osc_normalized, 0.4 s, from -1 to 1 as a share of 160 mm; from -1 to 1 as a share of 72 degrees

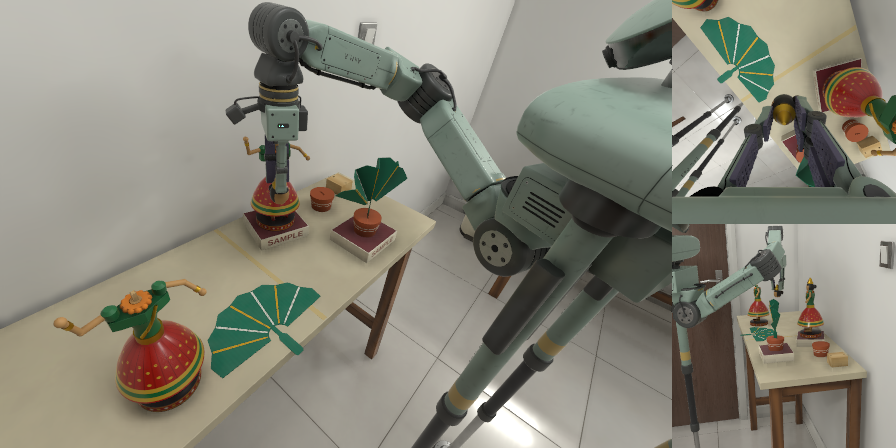R 503 372 1063, 0 0 -100, 99 -16 0, 27. Base. Camera -19 547 1377, 68 -41 -60, -44 -89 11

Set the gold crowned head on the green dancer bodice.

[-0.378, 0.555, 0.091, 0.000, -0.002, 0.012, 0.66, 0.000, 0.000, 0.000]
